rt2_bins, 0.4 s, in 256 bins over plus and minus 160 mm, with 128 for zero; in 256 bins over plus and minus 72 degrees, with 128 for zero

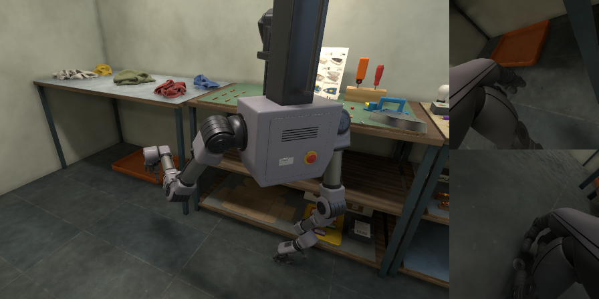R 132 -167 6, 1 3 -100, 57 82 3, 16, tips 15 25 109, 23 68 110, 5 44 74, -11 40 66, -27 37 60. L 593 425 386, 0 0 -100, -100 0 0, 96, tips 15 12 123, 26 -105 124, 5 -106 125, -16 -106 122, -40 -102 103. Base. Camera -680 429 1141, 86 -28 -43, -30 -95 1

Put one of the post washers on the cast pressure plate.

0 128 128 125 128 128 128 213 128 128 128 128 128 128 128 128 128 128 128 128 128 128 128 128 128 128 128 128 128 0 128 128 128 128 128 128 128 128 128 128 128 128 128 128 128 128 128 128
